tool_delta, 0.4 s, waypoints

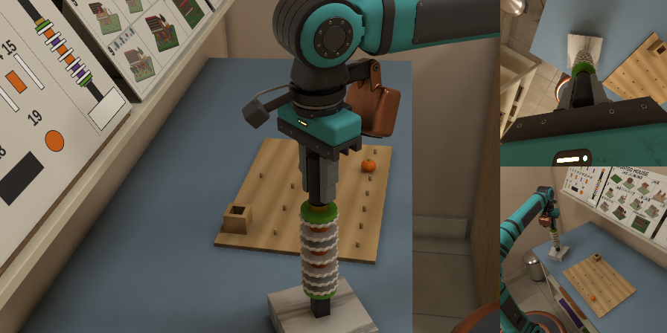R 60 471 708, 0 100 0, -58 0 81, 26. Camera 1564, -4 52 85, 100 7 0

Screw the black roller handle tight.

R500500500500500500512
